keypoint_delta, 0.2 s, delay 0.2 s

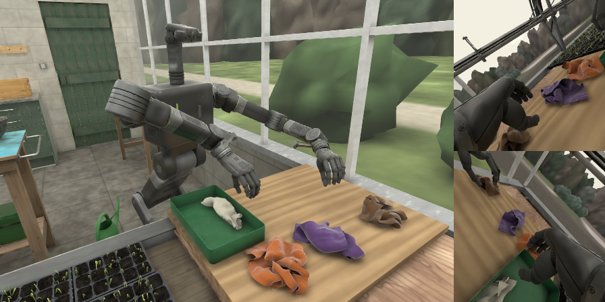R 49 459 806, 13 99 -10, 79 -16 -60, 50, tips 15 14 124, 21 79 125, 4 80 125, -13 79 122, -28 82 109. L 351 476 883, 0 82 -58, -1 58 82, 39, tips 15 -20 125, 21 -74 125, 3 -74 126, -13 -75 122, -28 -77 109. Base. Camera 1379, -1 36 93, 100 4 0

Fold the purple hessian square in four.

R500500500504499498496501503t500500500i500500500m500500500r500500500l501499500 L498503494501495492500503506t500494500i500505500m501506500r500506500l500506500 B500500500
